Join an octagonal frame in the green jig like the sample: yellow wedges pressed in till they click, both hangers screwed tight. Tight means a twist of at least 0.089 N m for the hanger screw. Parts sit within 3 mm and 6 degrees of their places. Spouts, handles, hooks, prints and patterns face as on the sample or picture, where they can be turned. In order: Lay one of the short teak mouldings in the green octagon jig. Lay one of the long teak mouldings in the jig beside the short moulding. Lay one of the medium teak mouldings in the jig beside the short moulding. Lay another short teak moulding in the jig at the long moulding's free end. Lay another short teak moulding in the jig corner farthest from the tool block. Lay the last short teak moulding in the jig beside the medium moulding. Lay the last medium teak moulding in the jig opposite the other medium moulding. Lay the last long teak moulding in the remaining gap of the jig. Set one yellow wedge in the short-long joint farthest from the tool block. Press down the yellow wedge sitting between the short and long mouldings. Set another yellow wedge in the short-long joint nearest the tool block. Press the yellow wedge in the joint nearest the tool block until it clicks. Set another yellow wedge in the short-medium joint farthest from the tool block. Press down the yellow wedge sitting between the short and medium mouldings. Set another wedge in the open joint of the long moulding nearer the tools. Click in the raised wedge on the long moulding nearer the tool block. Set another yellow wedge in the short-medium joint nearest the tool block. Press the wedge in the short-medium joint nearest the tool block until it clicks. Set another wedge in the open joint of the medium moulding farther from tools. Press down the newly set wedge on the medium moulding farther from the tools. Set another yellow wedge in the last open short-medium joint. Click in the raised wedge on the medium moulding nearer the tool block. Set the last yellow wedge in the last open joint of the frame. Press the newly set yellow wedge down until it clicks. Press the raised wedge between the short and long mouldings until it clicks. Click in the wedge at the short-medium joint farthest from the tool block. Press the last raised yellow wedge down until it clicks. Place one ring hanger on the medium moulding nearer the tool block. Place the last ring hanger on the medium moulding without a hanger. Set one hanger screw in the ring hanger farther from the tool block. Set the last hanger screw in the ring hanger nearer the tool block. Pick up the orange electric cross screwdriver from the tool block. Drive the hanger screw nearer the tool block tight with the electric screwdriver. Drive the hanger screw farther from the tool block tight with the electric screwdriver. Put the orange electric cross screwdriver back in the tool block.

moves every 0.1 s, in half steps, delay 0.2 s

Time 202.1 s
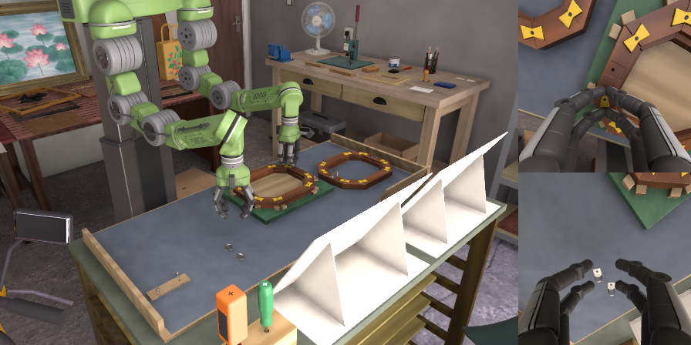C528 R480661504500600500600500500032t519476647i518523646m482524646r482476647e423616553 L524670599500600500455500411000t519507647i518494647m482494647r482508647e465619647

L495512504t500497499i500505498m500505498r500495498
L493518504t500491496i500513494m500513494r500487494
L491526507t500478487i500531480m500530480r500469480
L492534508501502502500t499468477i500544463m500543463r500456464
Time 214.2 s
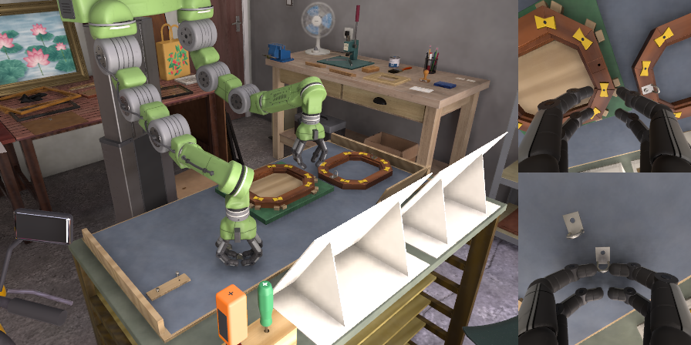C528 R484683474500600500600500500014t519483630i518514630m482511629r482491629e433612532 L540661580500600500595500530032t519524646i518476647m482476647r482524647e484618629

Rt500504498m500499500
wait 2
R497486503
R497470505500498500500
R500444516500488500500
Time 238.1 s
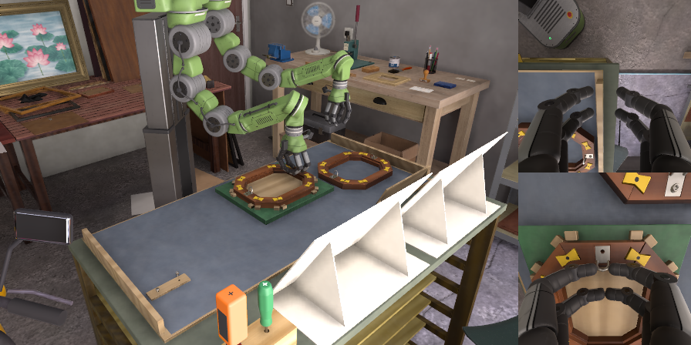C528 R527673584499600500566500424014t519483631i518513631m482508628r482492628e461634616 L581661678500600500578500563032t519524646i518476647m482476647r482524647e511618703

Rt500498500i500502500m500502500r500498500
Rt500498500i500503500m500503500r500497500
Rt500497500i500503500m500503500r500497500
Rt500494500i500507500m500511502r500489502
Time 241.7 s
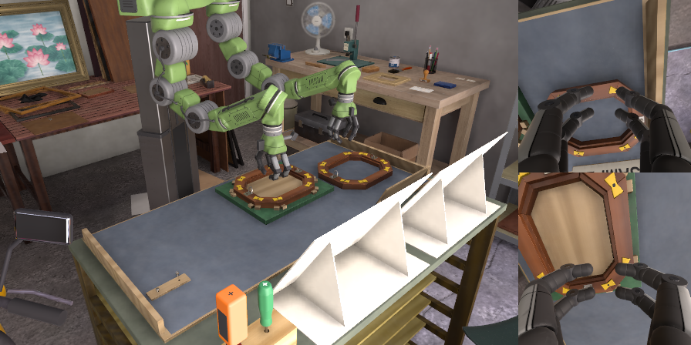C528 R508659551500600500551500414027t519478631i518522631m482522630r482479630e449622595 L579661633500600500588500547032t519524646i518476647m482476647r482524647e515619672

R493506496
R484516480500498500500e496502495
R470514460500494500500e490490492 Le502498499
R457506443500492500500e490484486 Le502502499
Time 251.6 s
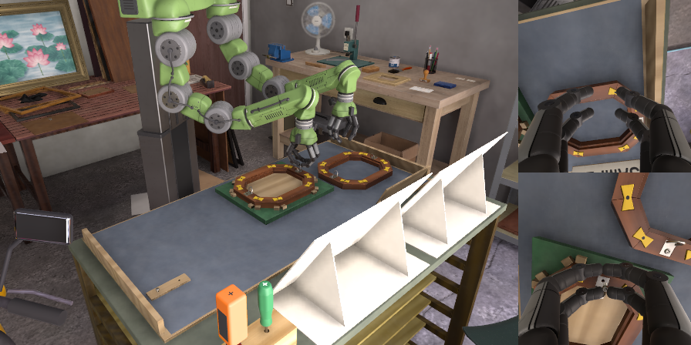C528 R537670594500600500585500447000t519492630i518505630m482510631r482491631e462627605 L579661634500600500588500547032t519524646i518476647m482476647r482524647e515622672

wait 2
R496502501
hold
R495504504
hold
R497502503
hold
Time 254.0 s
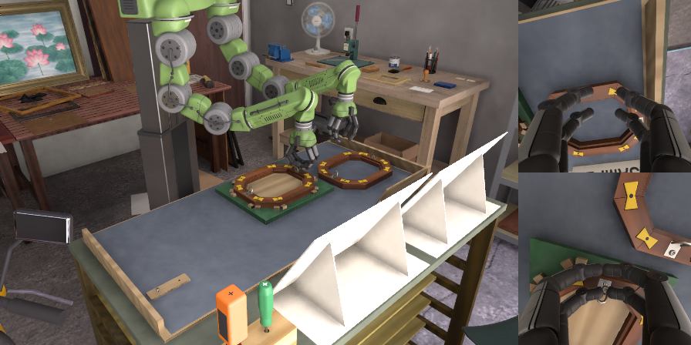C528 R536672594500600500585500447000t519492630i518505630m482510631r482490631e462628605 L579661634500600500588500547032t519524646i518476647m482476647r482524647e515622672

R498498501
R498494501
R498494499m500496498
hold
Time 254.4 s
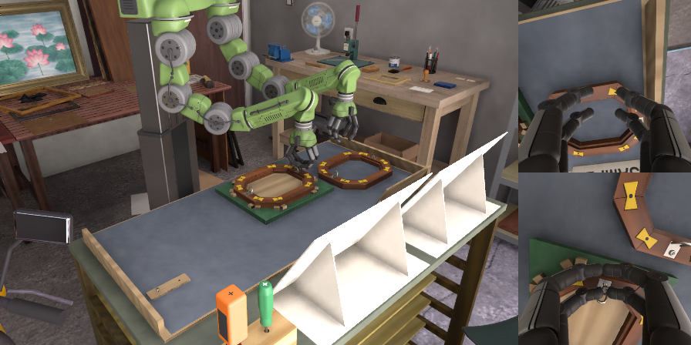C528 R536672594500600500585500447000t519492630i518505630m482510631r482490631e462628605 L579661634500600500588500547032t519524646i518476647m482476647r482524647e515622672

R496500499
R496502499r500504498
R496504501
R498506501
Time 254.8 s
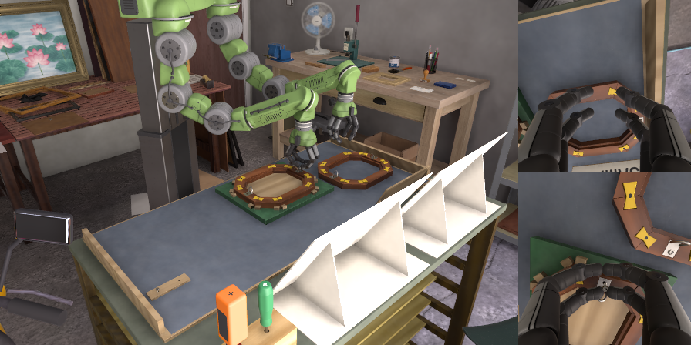C528 R536672594500600500585500447000t519492630i518505630m482510631r482491631e462628605 L579661634500600500588500547032t519524646i518476647m482476647r482524647e515622672

R498506501
hold
hold
hold
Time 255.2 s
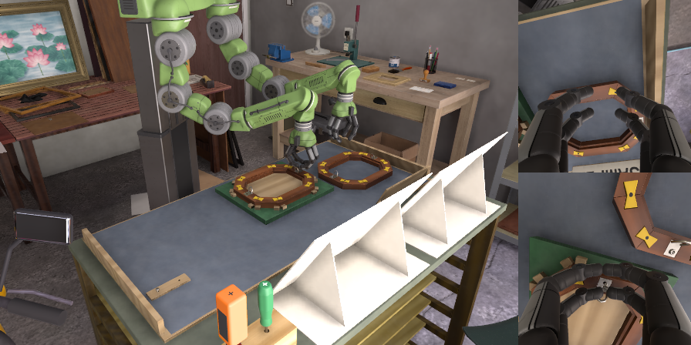C528 R536672594500600500585500447000t519492630i518505630m482510630r482490630e462628605 L579661634500600500588500547032t519524646i518476647m482476647r482524647e515622672

R498504501500500500500
hold
hold
hold
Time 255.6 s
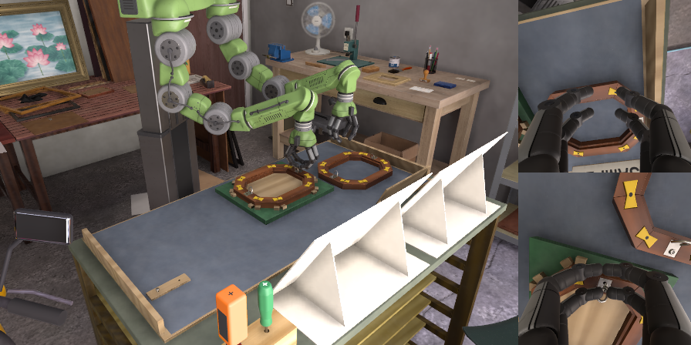C528 R536672594500600500584500446000t519492630i518505630m482510630r482490630e462628605 L579661634500600500588500547032t519524646i518476647m482476647r482524647e515622672

R498500501
R498494501
R499494502
R497496505
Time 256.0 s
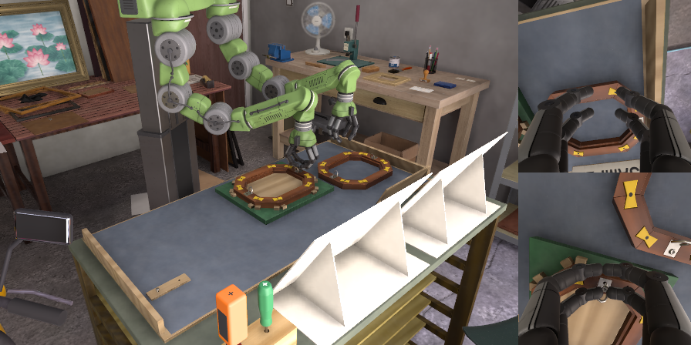C528 R536672594500600500584500447000t519492630i518505630m482510630r482490631e462628605 L579661634500600500588500547032t519524646i518476647m482476647r482524647e515622672

R497500505
R497502503
R498504501
R498506501
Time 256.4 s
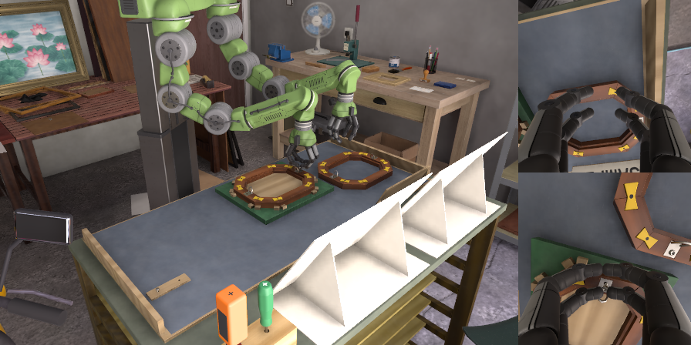C528 R536672595500600500585500447000t519492630i518505630m482510631r482490631e461628605 L579661634500600500588500547032t519524646i518476647m482476647r482524647e515622672

hold
hold
hold
hold
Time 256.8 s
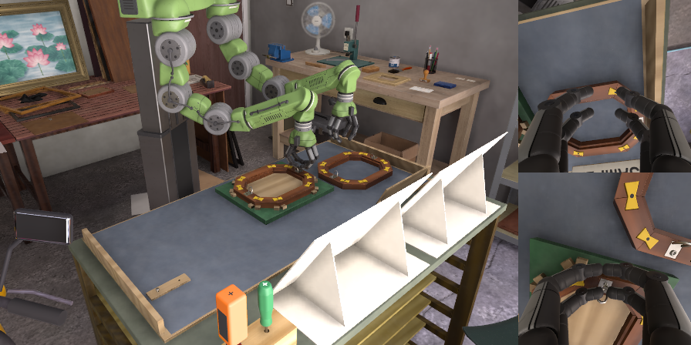C528 R536673595500600500585500447000t519492630i518505630m482510630r482490631e461628605 L579661634500600500588500547032t519524646i518476647m482476647r482524647e515622672

R498500501
R496496501
hold
hold
R498500501
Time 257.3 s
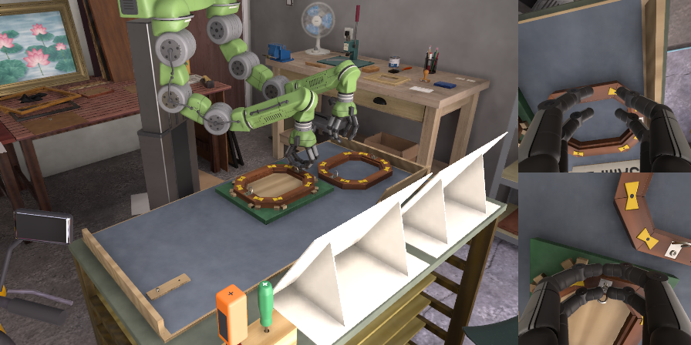C528 R536672595500600500585500447000t519492630i518505630m482510630r482490631e461628605 L579661634500600500588500547032t519524646i518476647m482476647r482524647e515622672

R498502501
hold
R498502501
hold
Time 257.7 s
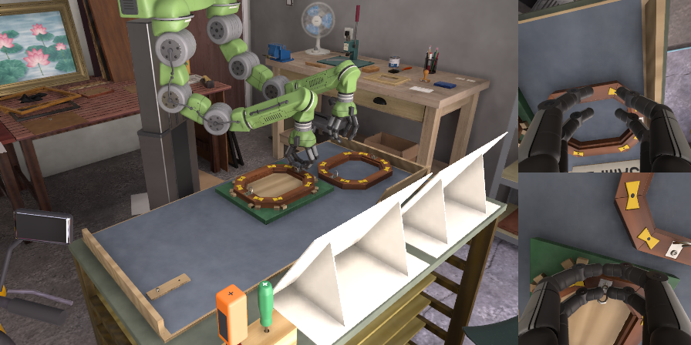C528 R536673595500600500585500447000t519492630i518505630m482510631r482491631e461628605 L579661634500600500588500547032t519524646i518476647m482476647r482524647e515622672

hold
Rt500501499
R498502501t500498500i500502500m500498499r500501499
Rt500493500i500510501m500504500r500495500
Rt500489500i500514500m500507500r500492500
Ri500513500m500508500r500491500
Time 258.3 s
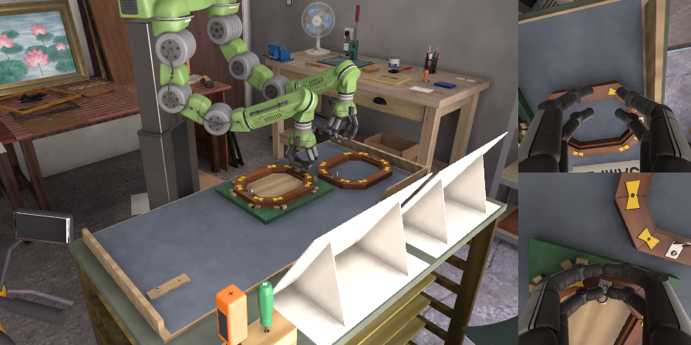C528 R536673595500600500585500447000t519490630i518505630m482510631r482491630e461629605 L579661634500600500588500547032t519524646i518476647m482476647r482524647e515622672

Rt500495500i500508500r500494500
Rt500499500i500503500
R498496501m500501500
R498486501 L496494501
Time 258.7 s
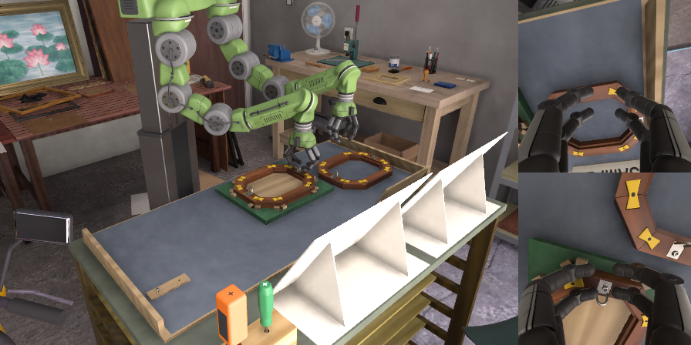C528 R536673595500600500585500447022t519481630i518519630m482518630r482482630e461629605 L579661634500600500588500547032t519524646i518476647m482476647r482524647e515622672

R498470501t500501500i500499500 L496488501
R498446501 L498484501
R498430501e512454499 L498486501e506496498
R498436501 L498490501
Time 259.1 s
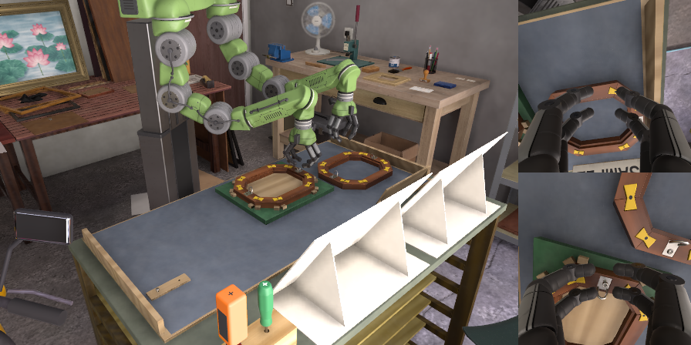C528 R536670595500600500585500447021t519481630i518519630m482518630r482482630e461628605 L579659634500600500588500547032t519524646i518476647m482476647r482524647e515621672

R496456501
R499478502
hold
R498498501
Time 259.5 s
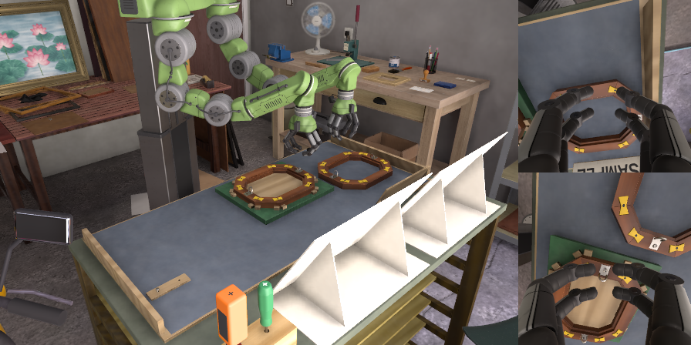C528 R536658595501600500585500447020t519482630i518518630m482518630r482482630e463620605 L579658634500600500588500547032t519524646i518476647m482476647r482524647e516621671

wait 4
L496498501
hold
L496498499
hold
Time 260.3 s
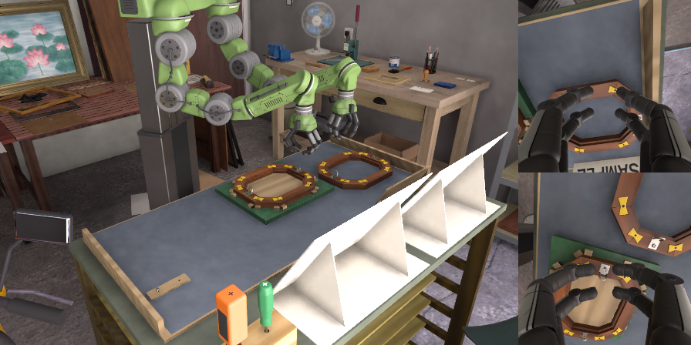C528 R536658595500600500585500447020t519482630i518518630m482518630r482482630e463619605 L579658634500600500588500547032t519524646i518476647m482476647r482524647e516621671

hold
hold
B499498500
B496492500
B491483500
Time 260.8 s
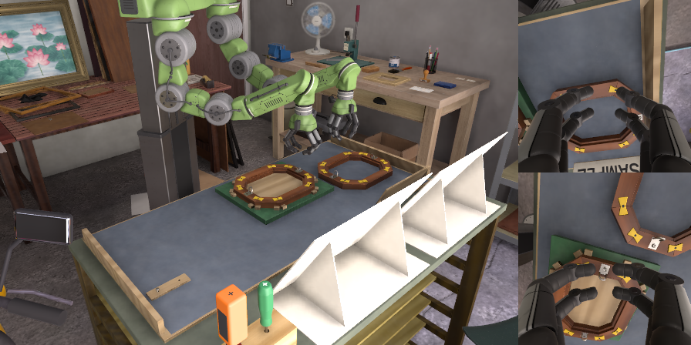C528 R536658595500600500585500447020t519482630i518518630m482518630r482482630e463619605 L579658634500600500588500547032t519524646i518476647m482476647r482524647e516621671

B485474500
B480466500
B475458500
B472451500
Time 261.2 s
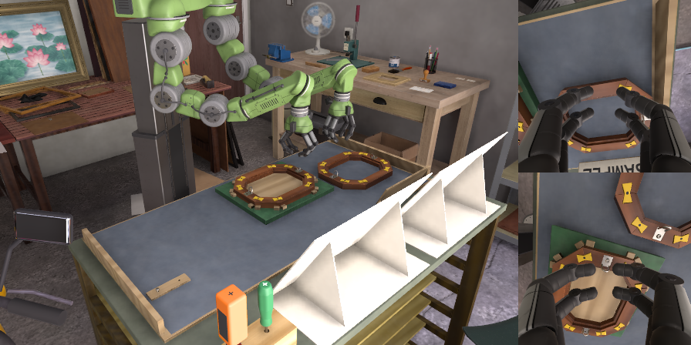C528 R530658590500600500585500447020t519482630i518518630m482518630r482482630e458619600 L573659629499600499588501547032t519524646i518476647m482476647r482524647e511621667

B469446500
B467442500
B465440500
B464438500
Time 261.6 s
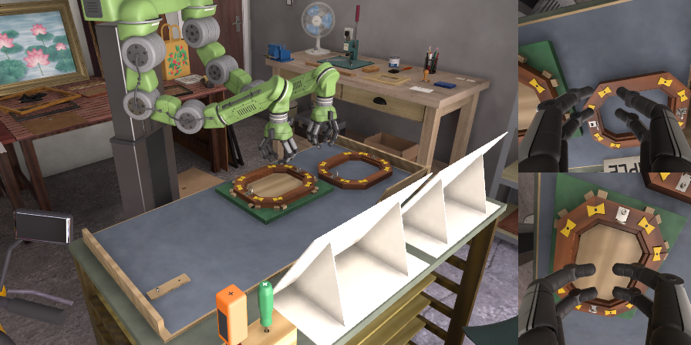C528 R511658574500600500585500447020t519482630i518518630m482518630r482482630e441619586 L554658613500600499588500547032t519524646i518476647m482476647r482524647e494621653

B463437499
B464438500
B466440500
B468444500
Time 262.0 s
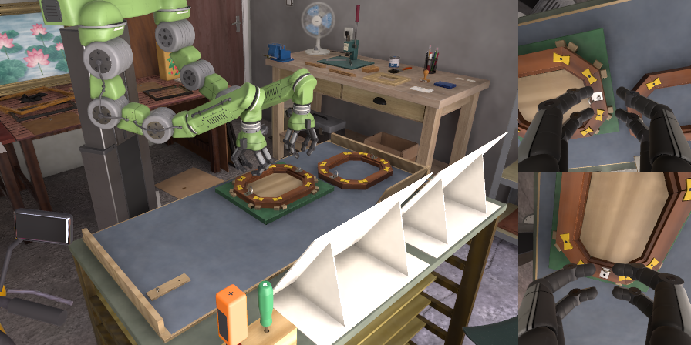C528 R489658555500600500584500447020t519482630i518518630m482518630r482482630e418619567 L531658594500600500588500547032t519524646i518476647m482476647r482524647e471621634

L501500504 B470449500
B474455500
B478462500
B483470500
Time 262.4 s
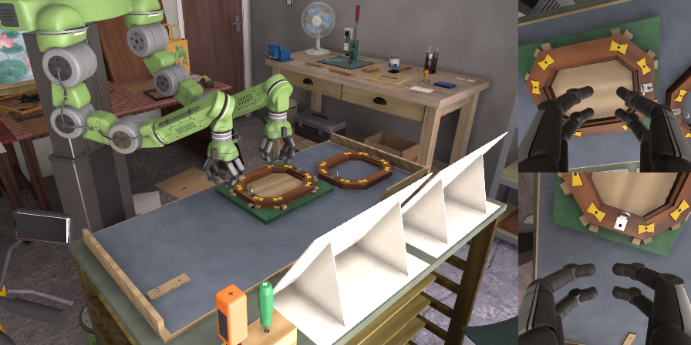C528 R469658538500600500585500447020t519482630i518518630m482518630r482482630e398619550 L511658577500600500588500547032t519524646i518476647m482476647r482524647e451621617

B487479500
R502500506 B493487500
hold
hold
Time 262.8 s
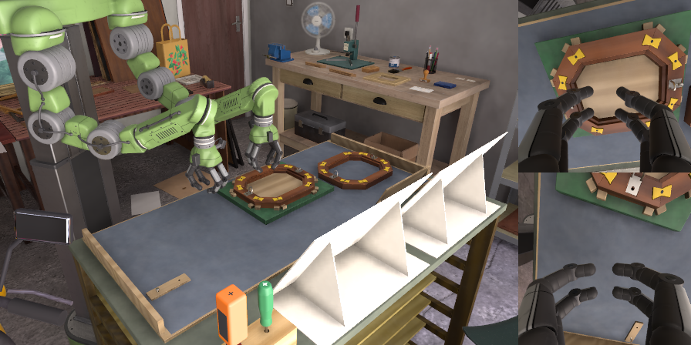C528 R458658529501600500585500447020t519482630i518518630m482518630r482482630e386619540 L501658569500600500588500547032t519524646i518476647m482476647r482524647e439621607

hold
hold
hold
hold
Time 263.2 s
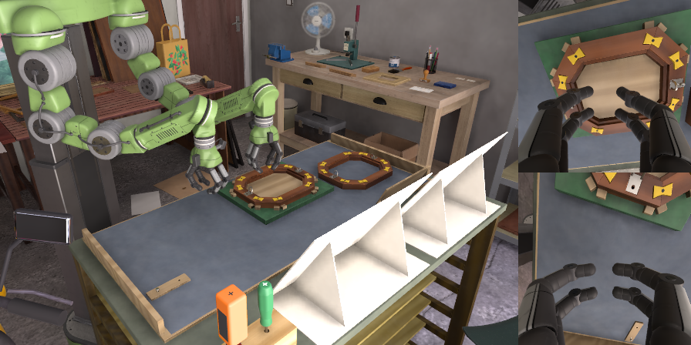C528 R459658530500600500585500447020t519482630i518518630m482518630r482482630e385619540 L502658569499600500588501547032t519524646i518476647m482476647r482524647e438621606

hold
hold
hold
hold
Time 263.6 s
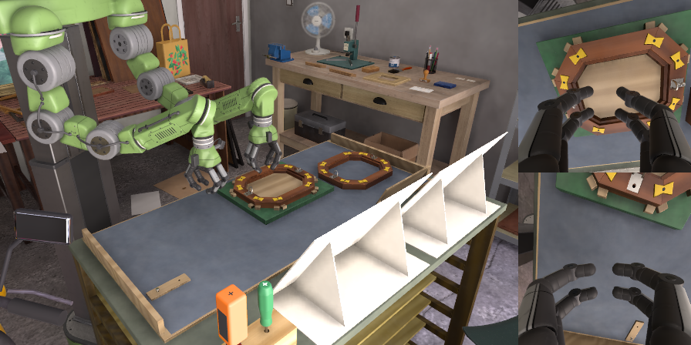C528 R458658529500600500585500447020t519482630i518518630m482518630r482482630e385619540 L501658569500600500588500547032t519524646i518476647m482476647r482524647e438621606

R495508491t500498500i500502500m500502500r500498500 L495504512
R489516476t500496500i500504500m500504500r500496500 L490508524
R483514453500502500500 L483508544
R479504431500504500500 L479502566
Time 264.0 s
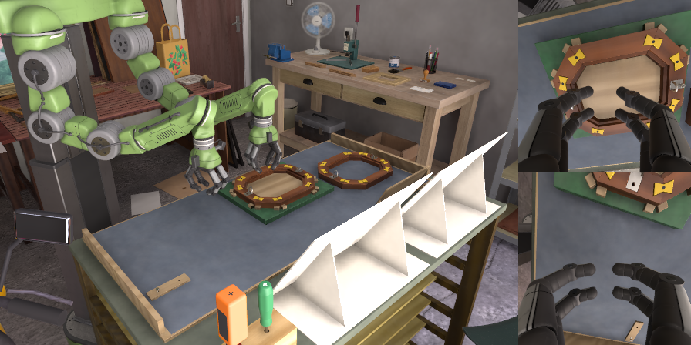C528 R458659528500600500585500447022t519481630i518519630m482519630r482481630e385620539 L501659570500600500588501547032t519524646i518476647m482476647r482524647e438621606

R474500406500504500500 L469500591
R469500386500504500500 L464498611
R466498375498504501500 L461498623
R463498371498506501500 L460498627
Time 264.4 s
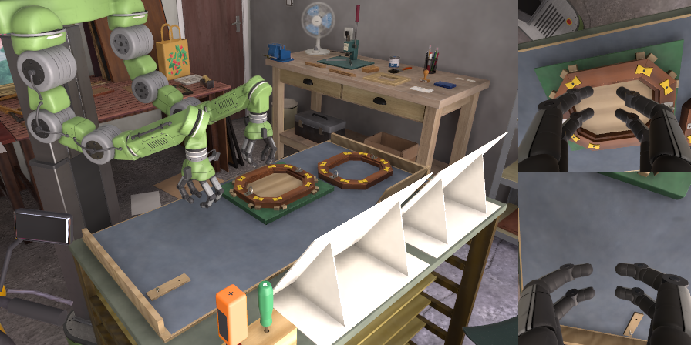C528 R454661512500600501583500445028t519478630i518522630m482522631r482478630e383621535 L496660585500600499588500547032t519524646i518476647m482476647r482524647e432625614

R464498369 L460500627
R464500369498504501500 L460500627
R466504368498504501500 L462500627
R464514371498506501500e508486440 L463500628
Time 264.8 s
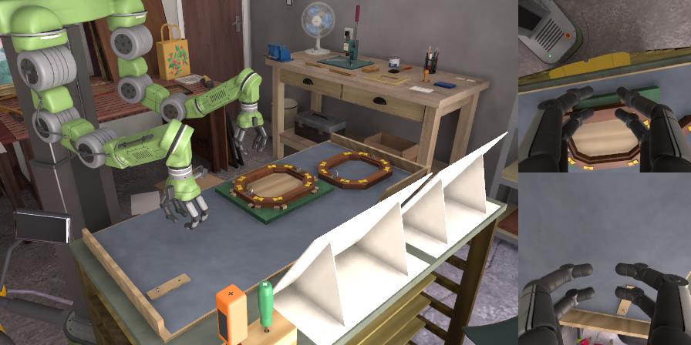C528 R447661486500600501582501442028t519478630i518522630m482522631r482478630e383620526 L488660610500600499588500547032t519524646i518476647m482476647r482524647e420625627

R468532382498506499500 L461500629
R472548400 L459500630
R479560425498502499500 L460500627
R486560450498502499500 L464500620
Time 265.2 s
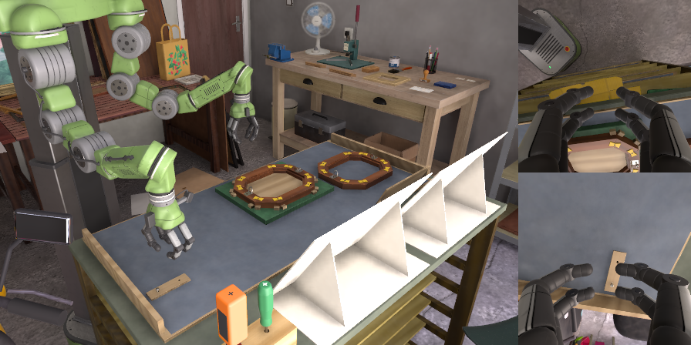C528 R440666461500600501579501439028t519478630i518522630m482522631r482478630e385617513 L481659636500600499588500547032t519524646i518476647m482476647r482524647e410625636

R493548473 L468500604
R497530490 L474502586
R500512500 L482500561
L488500539502500499500
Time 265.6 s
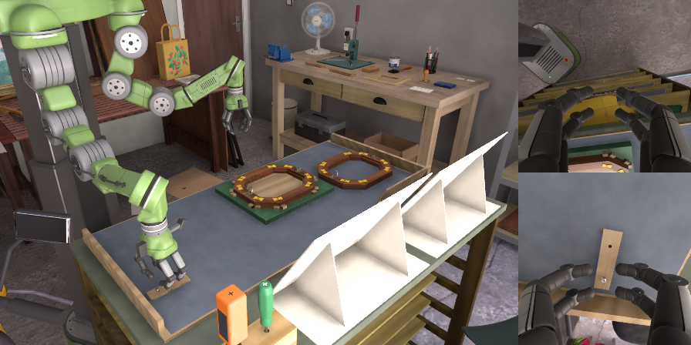C528 R438676451500600501579501438028t519478630i518522630m482522631r482478630e385620507 L474659658500600499588501547032t519524646i518476647m482476647r482524647e404623641

L493504519
L498508507
hold
hold
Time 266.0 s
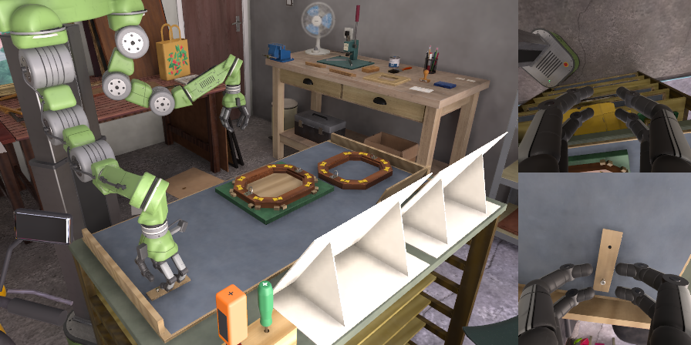C528 R438677451500600500579500438028t519478630i518522630m482522631r482478630e385621507 L472660665500600499588500547032t519524646i518476647m482476647r482524647e403623643

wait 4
R499498502 L498500501
hold
hold
hold
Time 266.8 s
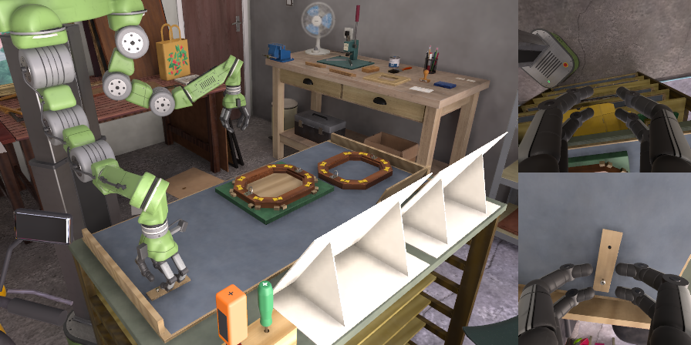C528 R438677451500600500579500438028t519478630i518522630m482522631r482478630e385621507 L472661665500600500588500547032t519524646i518476647m482476647r482524647e403624643

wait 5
R494508502t500507500i500495500m500495500r500505500
R492516502
R492514502m500495500
R494508500i500495500m500495500r500505500
R496510501t500502500i500495500m500495500r500505500
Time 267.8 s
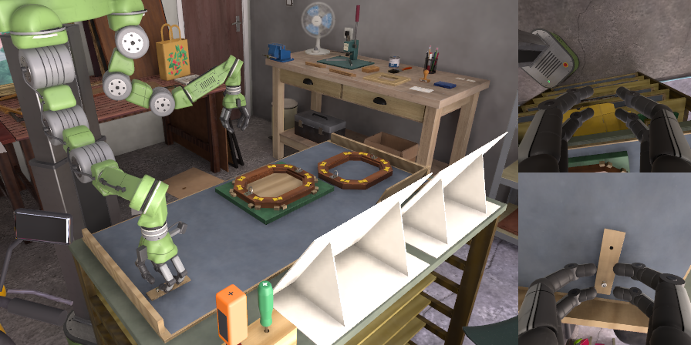C528 R437680451500600500579500438018t519484630i518518630m482518631r482482630e385622508 L472661665500600500588500547032t519524646i518476647m482476647r482524647e403624643

R498512501i500495500m500495500r500505500
R498508501t500503500i500495500m500495500r500505500
R498502501t500503500i500495500m500495500r500505500
Rt500504500i500495500m500495500r500505500
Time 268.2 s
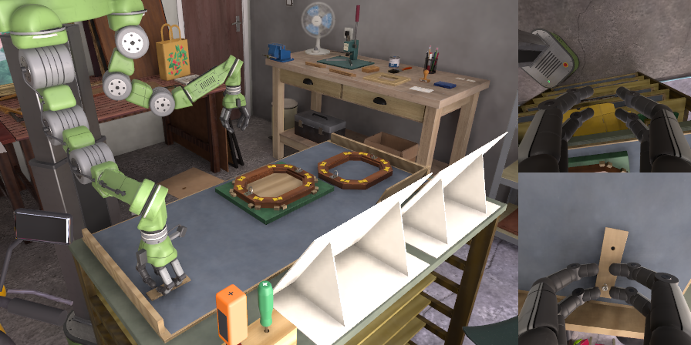C528 R437682451500600500579500438011t519486630i518513630m482513631r482487630e384623508 L472661665500600500588500547032t519524646i518476647m482476647r482524647e403624643

Rt500504500i500495500m500495500r500505500
Rt500504500i500495500m500500499r500500499
Rt500504500i500496500m500500499r500500499
Rt500504500
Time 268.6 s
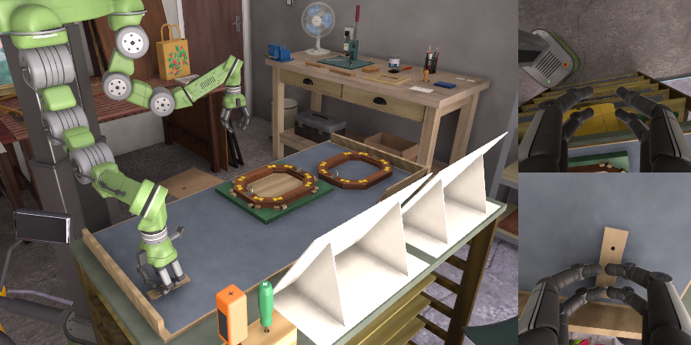C528 R437682451500600500579500438001t519490631i518508631m482510631r482490631e384623508 L472661665500600500588500547032t519524646i518476647m482476647r482524647e403624643

Rt499500500i500499500m500499500r500501500
Rt500501499i500497498m500496499r500504499
Rt500500498
Rt500503498i500495497m500495498r500505498
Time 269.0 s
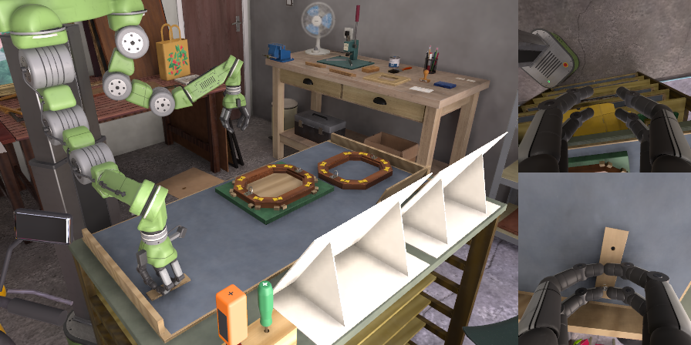C528 R437682451500600500579500438000t518492631i518506631m482510630r482490630e384623508 L472661665500600500588500547032t519524646i518476647m482476647r482524647e403624643

Rt500502499i500496498m500496498r500504498
R498498501
R498488501
R499472502
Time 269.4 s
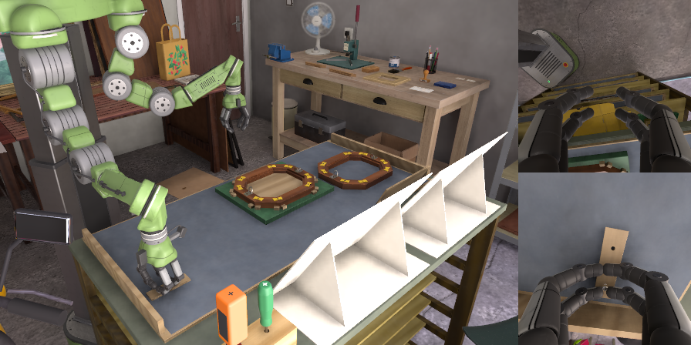C528 R437682451500600500579500438000t518492630i518505630m482510631r482490631e384623508 L472661665500600500588500547032t519524646i518476647m482476647r482524647e403624643

R503446512500492500500
R509430525501480502500
R520434544501462502500
R529454567500444500500
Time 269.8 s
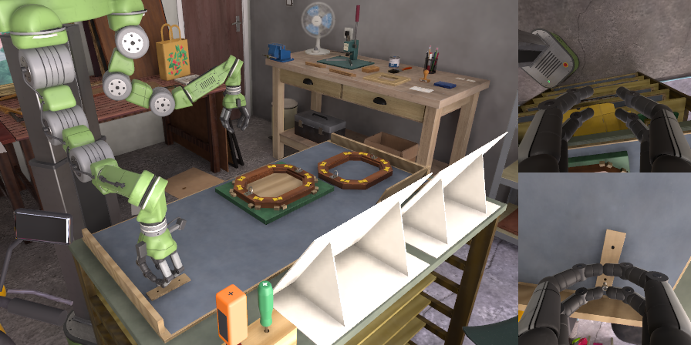C528 R437675452500600500581500441000t519492631i518505630m482510631r482490631e384622508 L472661665500600500588500547032t519524646i518476647m482476647r482524647e403624643

R541476590500424500500
R548490607500408500500
R553496618501398502500t500501499i500498498
R554498620501396502500e511488549 Le502502499
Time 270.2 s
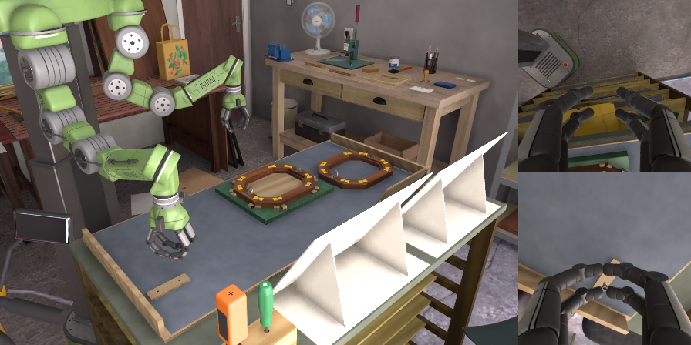C528 R444667467500600499598500481000t519492631i518505630m482510631r482490631e386619514 L472661665500600500588500547032t519524646i518476647m482476647r482524647e403624643

R556500621500394500500
R556500621502394499500
R556500621502394499500
R556498621502394499500
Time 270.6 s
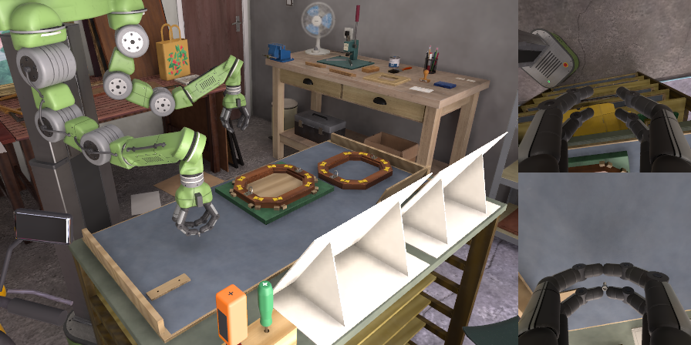C528 R456667492500600499585501552000t519492630i518505630m482510631r482490631e387617525 L472661665500600500588500547032t519524646i518476647m482476647r482524647e403624643

R554500622502394499500
R554498620502394499500
R553498618502396499500
R553498616502398499500
